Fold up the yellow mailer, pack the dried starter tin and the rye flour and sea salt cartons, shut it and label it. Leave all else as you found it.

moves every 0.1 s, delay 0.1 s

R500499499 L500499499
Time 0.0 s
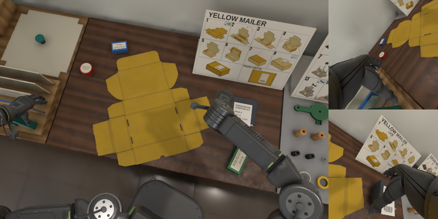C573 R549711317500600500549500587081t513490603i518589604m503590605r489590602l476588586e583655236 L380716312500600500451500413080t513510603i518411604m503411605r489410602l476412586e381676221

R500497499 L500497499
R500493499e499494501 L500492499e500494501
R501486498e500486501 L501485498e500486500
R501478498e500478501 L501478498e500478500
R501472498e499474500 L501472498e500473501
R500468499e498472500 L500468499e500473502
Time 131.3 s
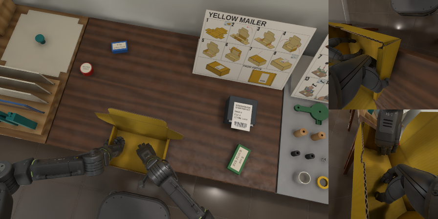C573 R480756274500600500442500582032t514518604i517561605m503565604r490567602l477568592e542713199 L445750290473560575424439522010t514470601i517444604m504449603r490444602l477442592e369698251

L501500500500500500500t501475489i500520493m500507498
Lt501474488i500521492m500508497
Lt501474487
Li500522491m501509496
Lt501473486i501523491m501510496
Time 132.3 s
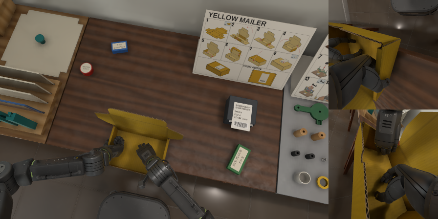C573 R480756273500600501442500582032t514519604i517562605m504566605r490567602l477568592e542713199 L445751290473560576424439521014t514474602i516444605m503449604r490449602l477448591e369699251

hold
Lt502492499m500499500
Lt503489498
Lt501499501i502499500m501498501r500497500l500497500
Lt502494501i502503500m501500501r500501500l500501500
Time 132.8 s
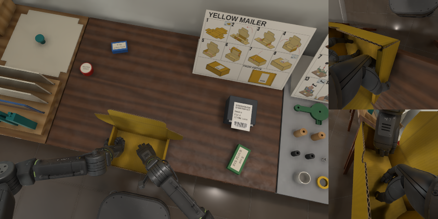C573 R480756273500600501442499582032t514519604i517562605m503566605r490567602l477568592e542713199 L445752290470560574426437521022t512478602i516441605m503446604r490447602l477445592e371699252

Lt502486498i501507499m501502500l500501500
Lt504475493i500512497m500505498
Lt504474493
L501506501500498499500t502488498i500506499m500501500
L501502501498495497500t499505502i500501500m500498501r500499500
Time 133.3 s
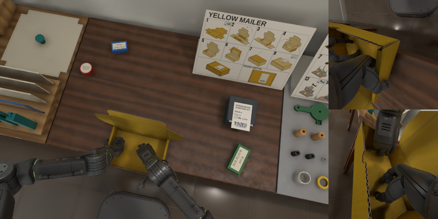C573 R480756273500600501442499582032t514519604i517562605m503566605r490567602l477568592e542713199 L445752290471560574425437522016t512474601i517443605m503448604r490447602l477445592e371699252

L502495502494492494500t499509502i500499500m500497501r500498500l500499500
L502488502491489491500i500498500m500496501r500497500l500498500
L502481503489488488500t499505501i500497500m500496501r500497500l500496500
L501478502487487487500t500505500i500496500m500494500r500495500l500494500
L500478502487487486500t501505500i500494500m500491500r500489500l500489500
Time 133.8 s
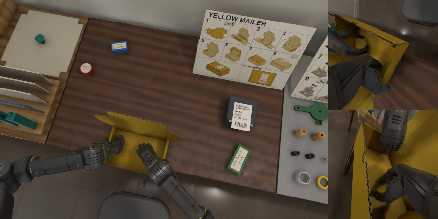C573 R480756273500600500442500582032t514519604i518561605m504566604r490567602l477568592e542713199 L445748290470573562416450518028t511483604i517440605m504444605r490444602l476443592e369698252

L499478502486487486500t501503500m500492500
L495477500487488487500t501502501
L488474497488489488500
L477473496489489489500i500499500m500499500
L464473497491490490500t501500500
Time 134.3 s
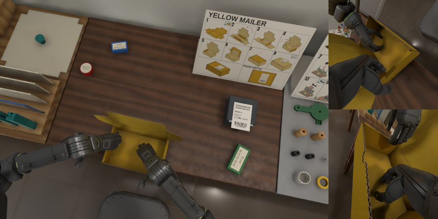C573 R480756274500600500442500582032t514519604i518561605m504566604r490567602l477568592e542713199 L443737289477588540405471510039t512487604i517435605m503435605r490434602l476433592e364695251

L459476502493489491500
L462481509493487490500
L469485515491485488500
L474488519491484487500
L478490519491484487500
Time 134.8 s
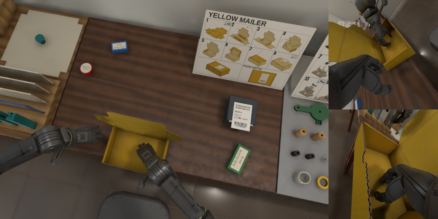C573 R480756273500600500442500582032t514519604i518561605m504566604r490567602l477568592e542713199 L428728291486596525401487493040t513487604i517434605m503434605r490434602l476433592e348685245

L480491518492485488500
L485493514494488491500
L491496509
hold
hold
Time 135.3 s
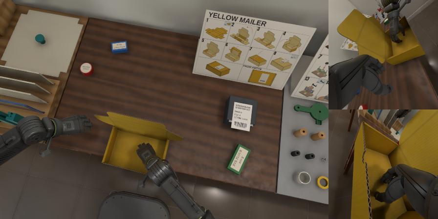C573 R480756274500600500442500582032t514518604i518561605m504565604r490567602l477568592e542713199 L421725297496599514403500476040t513487604i517434605m503434605r490434602l476433592e343681241

L501500500500500500500
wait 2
Lt512491500i500488500m500511500r500511500l500512500
Lt518477498i500490500m500514498r499515498l500517499
Lt517468491i501481498m500517493r500518495l501517499
Lt510461479i502481496m501517492r501517493l504515496
Lt504464474i503481495m501516491r502516492l505514495
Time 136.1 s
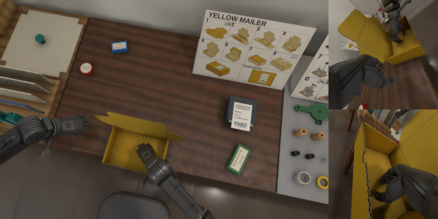C573 R480756274500600500442500582032t514518604i518561605m504565604r490567602l477568592e542713199 L421725297497599514403500476021t528469603i518423605m503448603r489448600l476448591e343681241

Li503482493m501514489r502515490l505513494
Lt501487488i502482491m500513488r501513489l505512492
Li501483490m500512487r501512488l505511491
Li501486490m500510487r501511487l505510490
Lt503500498i501490491m500506489r501509487l504507491
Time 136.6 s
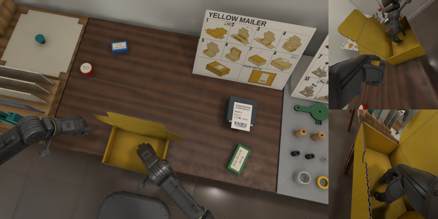C573 R480756274500600500442500582032t514518604i518561605m504565604r490567602l477568592e542713199 L421725297497599514403500476000t533432577i521393594m505470586r492470585l483468581e343681241

Lt504501498i501493493m500502492r501505489l505503493
Li501494493m500500494r501502492l504501495
Lm500499494r500500493l503501495
L500501502m500499494r500499494l503500495
L495505511500503500500m500498494r500499494l502500495
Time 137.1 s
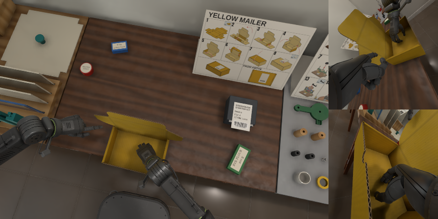C573 R480756274500600500442500582032t514518604i518561605m504565604r490567602l477568592e542713199 L421725297497599514403500476000t537432574i522381583m504475572r493478570l485475571e343681241

L489509523500506500500m500498494r500498495l502500495
L481514538500510500500t499500501m500498495r499498495l501500495
L478517547501513500500m500497495r499498495l501500495
L488517542501514500500m500497496r499498495l501499495
L503515530501513500500t499500500r499497496l501499495
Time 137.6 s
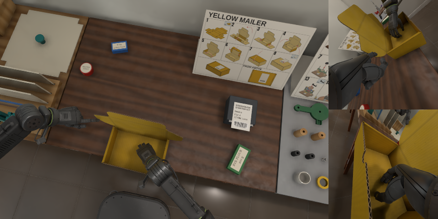C573 R480756274500600500442500582032t514518604i518561605m504566604r490567602l477568592e542713199 L415729308498599514401500487000t537433575i523380582m504472563r493476561l485476564e347683244

L517511511501510500500r499497496l501499495
L522507495501507500500l501499495
L515504479501501500500l501499495
L505504467500495500500l500498496
L499504458500490501500l500498496
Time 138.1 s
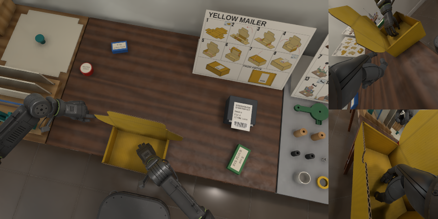C573 R480756274500600500442500582032t514518604i518561604m504565604r490567602l477568592e542713199 L420734313501599515400501501000t536433575i522380582m504470561r492472555l484474557e354687249

L501502454500487500500i501499499l500498496
L511499458500487500500i502499499l500498497
L521495466500490500500i505499498
L529492478499493500500i509497496l501499499
L534489489500496499500i512495493
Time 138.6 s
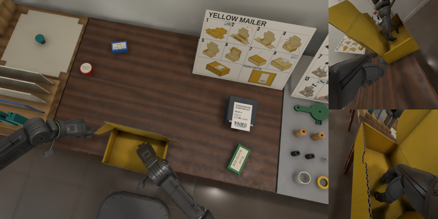C573 R480756274500600500442500582032t514518604i518561604m504565604r490567602l477568592e542713199 L422734295497599516402500483000t536433575i519382584m504470561r492472555l483472551e344685239

L534489498500498499500i513493490
L531490504500499500500i509493489
L521494504500499500500i501494491
L511497503i490497496
Li486498498
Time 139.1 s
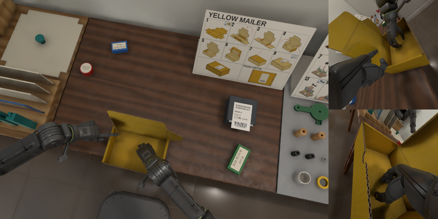C573 R480756274500600500442500582032t514518604i518561604m504565604r490567602l477568592e542713199 L434730293497599515402500478000t536433575i533376576m504470561r492472555l483471551e351690244

Li486498497
Li486497494
Li489496492
Li496496492
Li506497495
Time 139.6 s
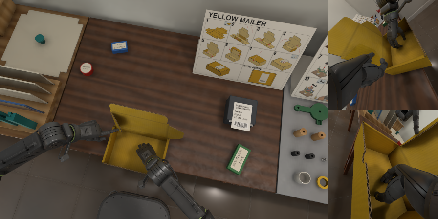C573 R480756274500600500442500582032t514518604i518561604m504565604r490567602l477568592e542713199 L435730293497599515402501478000t536433575i514375575m504470561r492472555l483471551e351690244

Li514499499
L496500497500499500500i514500500
L488500491500497500500i514502501
L478499482499493501500i512504503
L470498474498489502500i506503503
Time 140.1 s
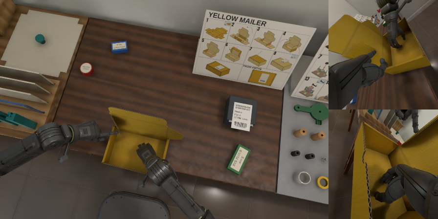C573 R480756274500600500442500582032t514518604i518561604m504565604r490567602l477568592e542713199 L433730292497599515403501477000t536433575i527375575m504470561r492472555l483471551e349689243

L468496468496486503500i496499499
L471495464495484505500i486496495
L476494465494483505500i489498499
L481495468494484505500i495500500
R502505498 L493496475493487506500i500501501
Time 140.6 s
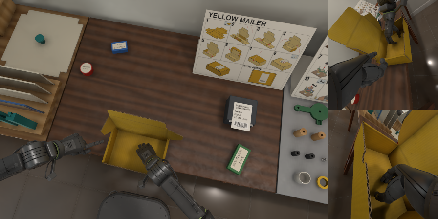C573 R480756274500600500442500582032t514518604i518561604m504565604r490567602l477568592e542713199 L420728279490599509410495457000t536433575i522377579m504470561r492472555l483471551e337680233

R502495497 L510498481492491507500i501502502
R502482497 L525498486490493509500e528529526
R502470497 L535498486489495510500e538525540
R503462496t499497500i500502500 L539498486489495510500e541500556
R504460495 L541500488489495511500e543476567
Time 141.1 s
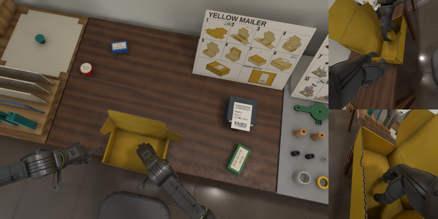C573 R480752273500600500442500582039t513514605i518565605m504566605r490567602l477568592e544712199 L424727270479598494419480446000t536433575i523379581m504470561r492472555l483471551e343685238

R503471496 L528501494492496508500e532473551
Le516483526
hold
hold
hold
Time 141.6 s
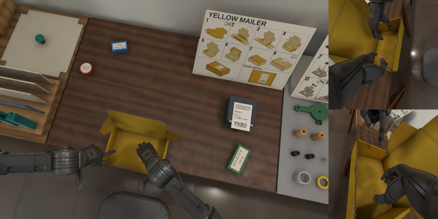C573 R481741272500600500442500582042t513512605i518567605m504566605r490567602l477568592e546709201 L435727267470594483424466445000t536433575i523379581m504470561r492472555l483471551e355678255

hold
R502494499 L506501499498499501500e507496508
R502489498 L510501499497498503500e515491516
R503485498 L514502498496498504500e520489520
R506484496500499501500 L516503499496498505500e524489521
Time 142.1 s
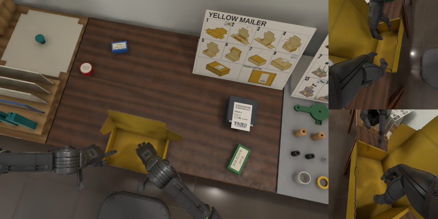C573 R481739272500600500442500581042t513512605i518567605m504566605r490567602l477568592e547709201 L436727266469593481425464445000t536433575i523379581m504470561r492472555l483471551e356677258

R519481491500497501500 L523509506494497506500e534489525
R535479484500496500500 L531516514492496508500e546489529
R548480480500494500500 L537521521491495508500e554488529
R555483481501493499500 L538524523492495508500e556488525
R558486488502492498500 L532527519494496506500e550489519
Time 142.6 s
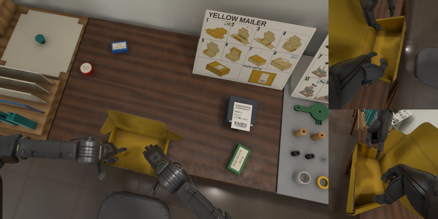C573 R491731267500600500439500579042t512512605i518567605m504566605r490567602l477569592e557702196 L446732270461587470432451446000t536433575i523379581m504470561r492472555l483471551e373672269

R559488497503492496500 L523530514496497504500e542491513
R557490507505492495500 L513533508498499502500e530496507
R553492513505492494500 L506532504e519504502
R544494514505493494500 L501527500e510509499
R534495512504495495500 L499521499
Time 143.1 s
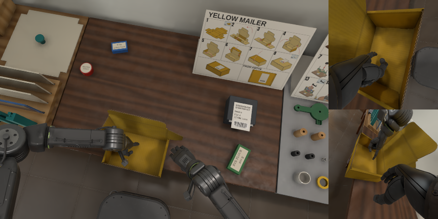C573 R517726267505600506429499571042t512512605i518567605m504566605r490567602l477569592e571686186 L456746276456581462438442447000t536433575i523379581m504470561r492472555l483471551e391669274

R520497507503497497500 L499516499
L499513499
Li500501501
L499510499
L499509500i501502502
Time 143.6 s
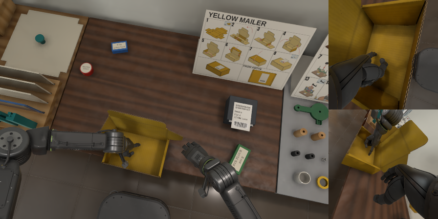C573 R526725270509599511426499567042t512512605i518567605m504566605r490567602l477569592e573682185 L457751276459584464436446446000t536433575i522379580m504470561r492472555l483471551e391672273

Li501502503
Li502502503
Li503503504
Li503501502
R501500501 Li504501501
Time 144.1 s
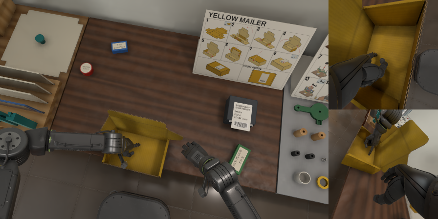C573 R526725270509599511426500567042t512512605i518567605m504566605r490567602l477569592e572682185 L457752276461585466435448445000t536433575i522380583m504470561r492472555l483471551e390672273

R502500501 Li504500499
R502500501 L499507499496500506500i504495493
hold
hold
Li502495493
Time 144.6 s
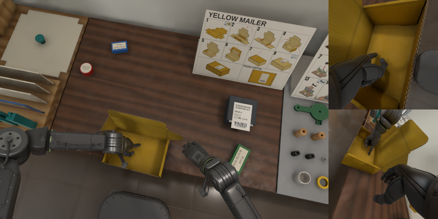C573 R527725270509599511426500567042t512512605i518567605m504566605r490567602l477569592e573682185 L457752276460585465435447445000t536433575i524378580m504470561r492472555l483471551e390673273

Li501496492
Rt513512500i500512500m500489501r500488500l500487500 Li499496494
Rt518526497i500514500m500486498r499484498l499483500 Li496502502
Rt517535489i501519497m500483493r500482495l500483499 Li494511515
Rt510539478i502519495m501483492r501483493l503484497 Li493512516
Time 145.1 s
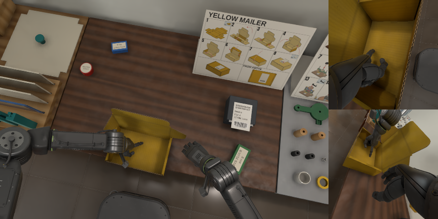C573 R527725270509599510426500567034t522521605i518576606m504558605r489558602l476559592e573682185 L457753276459584464436445446000t536433575i525371569m504470561r492472555l483471551e391673273

Rt504535474i502519494m501484491r502484492l505486495
Ri502518492m501486489r502485491l505486494 Li494512515
Rt501511489i502516491m500487489r502486489l505487492 Li495512514
Ri502513491m500488488r502488488l505488491 Li497513515
Ri501513490m500490487r502489488l504490491 Li498513515
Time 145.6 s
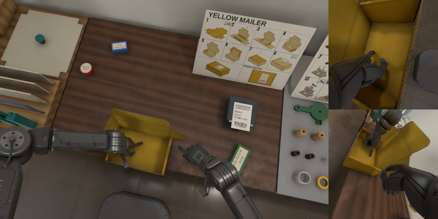C573 R527725270509599510426500567000t533566578i521603597m504535590r491534590l482536585e573682185 L458752276459584465435446446000t536433575i522374574m504470561r492472555l483471551e391673273

Rt502500498i501511489m500493488r501491487l504494492 Li499513515
Rt504500498i501509490m500497491r501494489l504498494 Li500513515
Rm500499493r500497491l504500495 Li500513515
Rm500501494r500500493l503499495
Rm500501494r500501494l503499495
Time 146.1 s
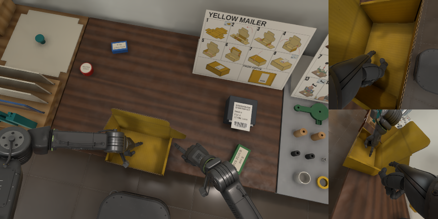C573 R527725270509599510426500567000t537568575i522619582m505525574r493521572l485525574e573682185 L458752276460584465436446445000t536433575i523375575m504470561r492472555l483471551e391673273

Rm500502495r500501494l502499495 Li499513515
Rm500502495r499501495l502500495 Li498513515
R498499499t499500500m500502495r499502495l501500495 Li497513515
R497499499m500503495r499502495l501500495 L495505497
Rm500503495r500503495l501500495 Li496513515
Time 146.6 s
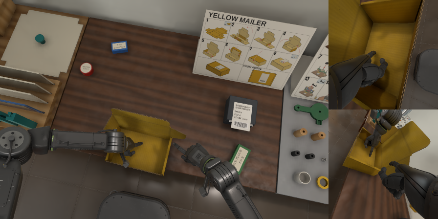C573 R527725270509599510426500567000t538568575i523620581m505527565r493523563l485524567e573682185 L458752276460584465436446445000t536433575i524375575m504470561r492472555l483471551e391673273

Rm500502497r500503496l501501495
Rt499500501r499503496l501501495 Li495513515
Rr499503497l501501495
R500500500l501501495
R507502505500498500500r500501499l501502496 L495506497
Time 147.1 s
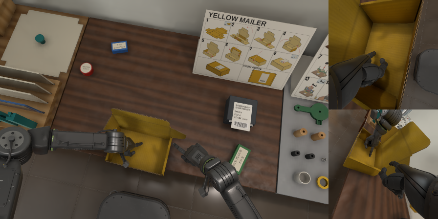C573 R527725270509599510426500567000t536568575i523620581m505530561r492527556l485525559e573682185 L458752276460584465435447445000t536433575i522375576m504470561r492472555l483471551e391673273

R517505512500496499500l500502496 L495507498i497512514
R530510521501492499500l500502496 Li498512513
R539513528501490499500l500502496 L494507498i499511513
R542516532501488500500l500502497 Li500509511
R536516533501488500500 L494507497i500506508
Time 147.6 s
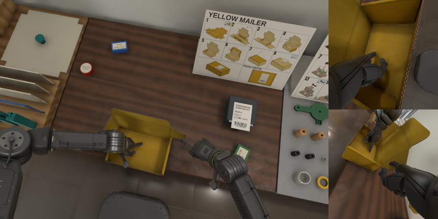C573 R536728276508599512421500561000t536568575i523620581m505530561r492529555l484528553e572683188 L458752276460585465435447445000t536433575i523376577m504470561r492472555l483471551e391673273

R514512527501489499500i499500501 Li500504506
R490508518501491499500 Li499503504
R477505504500494499500
R475504491 Li498503504
R480504477500503499500 Li497503504
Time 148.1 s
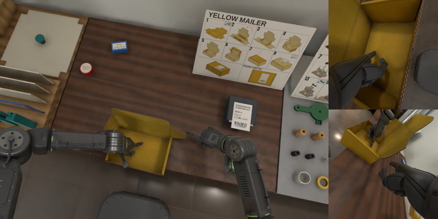C573 R541733287506599513412499548000t536568575i523620582m505530561r492529555l483529551e567688199 L458753276460585465435447445000t536433575i524375575m504470561r492472555l483471551e390673273

R483503467501508500500 Li496503504
R481502463500511500500i500500499 Li496503504
R476501464500513500500i501501498 Li496503505
R470497474500511500500i503502497
R466494485500508501500i507503496 Li498504506
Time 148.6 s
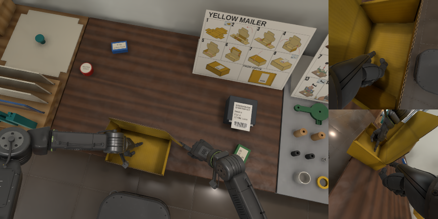C573 R532735274509599513418500558000t536568575i520619582m505530561r492529555l483529551e571686187 L458753276460585465435447445000t536433575i522374574m504470561r492472555l483471551e390673273

R466491498500505501500i510504494 Li498506508
R468490507500503501500i512505494 Li499508511
R472490513500502500500i510504495 Li500511514
R477491515500502500500i504502498 Li500513515
R488494505500503500500i496502499 Li500513515
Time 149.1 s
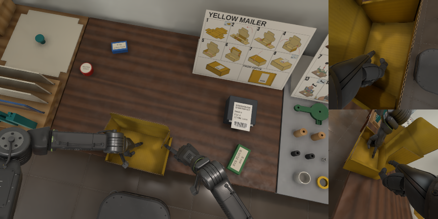C573 R519731272510599512424500565000t536568575i529621580m505530561r492529555l483529551e568689188 L457753276460585465435447445000t536433575i523374573m504470561r492472555l483471551e391673273

R501496490500504500500i487501500 Li499513515
R511497472499508500500i486502498 Li499513515
R515496460497511500500i486504493 Li497513515
R512495455495515499500i490504492
R507494455493517498500i498505492 Li496513515
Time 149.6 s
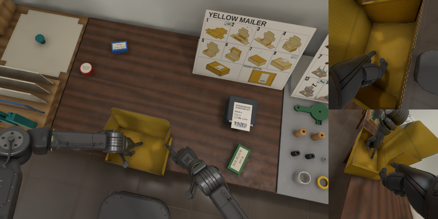C573 R519729266511599510431500572000t536568575i516622579m505530561r492529555l483529551e571687183 L458752276460585465435447445000t536433575i524375575m504470561r492472555l483471551e390673273

R503494459493517498500i509505493 Li496513515
R501494465493515498500i511501499
R501496477495510499500i508497505
R500498489i503496506
Ri501498503
